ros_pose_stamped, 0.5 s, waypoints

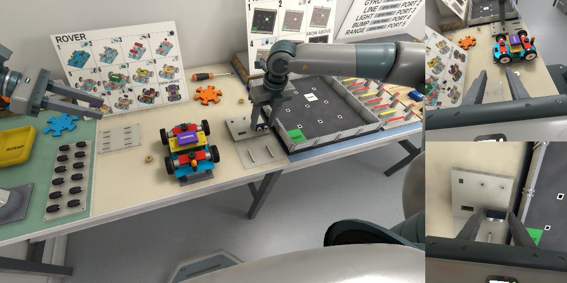R 542 -327 40, 0 0 -100, 1 -100 0, 60. L 612 177 188, 0 -78 -62, -100 0 0, 46. Base. Camera 127 -20 583, 57 -16 -80, -27 -96 0
right_pose: {position: {x: 0.5416, y: -0.3269, z: 0.0395}, orientation: {x: -1.000, y: -0.004, z: 0.002, w: 0.000}}
right_gripper: {position: 0.0596}
left_pose: {position: {x: 0.6123, y: 0.1775, z: 0.1881}, orientation: {x: 0.637, y: -0.636, z: 0.308, w: 0.308}}
left_gripper: {position: 0.0458}
base: {forward: 0.0000, left: 0.0000, turn_left: 0.000}

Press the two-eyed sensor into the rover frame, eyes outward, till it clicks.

right_pose: {position: {x: 0.5417, y: -0.3265, z: 0.0307}, orientation: {x: -1.000, y: -0.004, z: 0.001, w: 0.001}}
left_pose: {position: {x: 0.6122, y: 0.1773, z: 0.1882}, orientation: {x: 0.638, y: -0.635, z: 0.307, w: 0.309}}
base: {forward: 0.0000, left: 0.0001, turn_left: 0.000}
